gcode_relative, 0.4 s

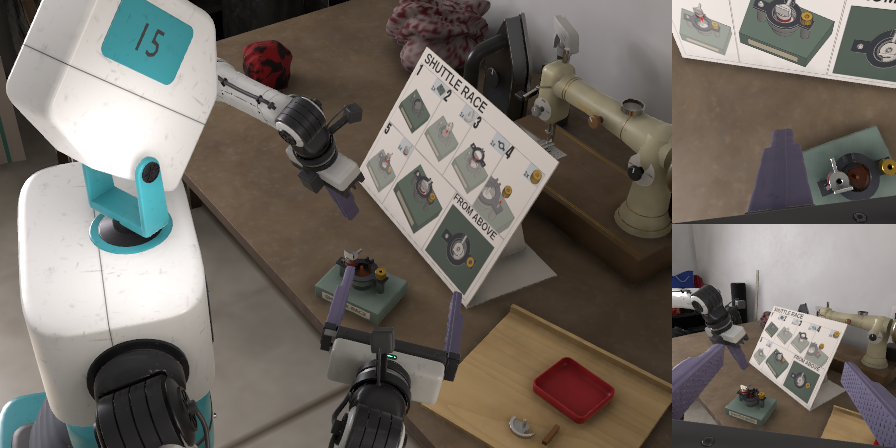R 390 -107 330, 43 90 -9, 89 -44 -14, 128. L 445 326 118, 37 20 -91, 48 -87 0, 0. Camera 71 -966 1189, 20 75 -63, 97 -26 0

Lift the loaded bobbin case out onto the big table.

T1 G91 G1 X0.0 Y-0.1 Z0.0
T2 G91 G1 X-11.6 Y-39.7 Z9.6 A0.0 B0.0 C2.7 S61.6
